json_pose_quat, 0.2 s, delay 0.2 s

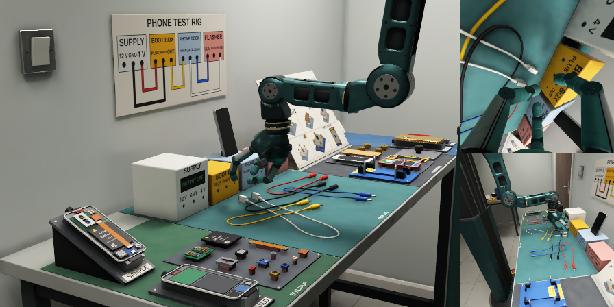R 447 44 60, 58 -7 -81, 80 -10 59, 40, tips 0 -3 149, 35 20 152, -35 20 152. Base. Camera -381 1265 454, 57 -79 -22, -81 -59 -1
{"arm": {"position": [0.447, 0.044, 0.060], "rotation": [0.232, 0.714, 0.628, 0.205], "gripper": 0.040, "thumb": [0.000, -0.003, 0.149], "index": [0.035, 0.020, 0.152], "middle": [-0.035, 0.020, 0.152]}, "base": [0.000, 0.000, 0.000]}

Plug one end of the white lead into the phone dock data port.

{"arm": {"position": [0.448, 0.046, 0.030]}}
